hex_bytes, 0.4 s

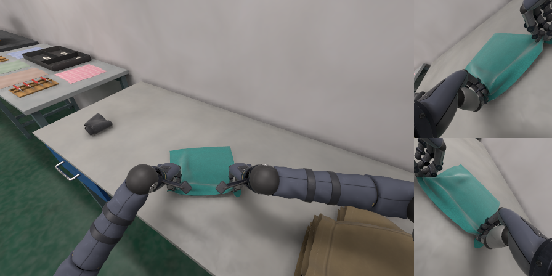R 97 555 360, -1 100 4, -24 -4 97, 0, tips 16 38 125, 21 54 126, 4 53 125, -12 47 122, -28 49 110. L -114 555 359, 1 100 3, -24 3 -97, 1, tips 14 -41 123, 21 -57 125, 4 -56 126, -12 -50 122, -27 -52 109. Base. Head 0 42. Camera 1388, 0 67 74, 100 0 0

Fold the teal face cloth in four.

7FF7EC807800800800FFF80080080080080080080080080080080080080080080080181380F800800800FFF800800800800800800800800800800800800800800800800800800800800
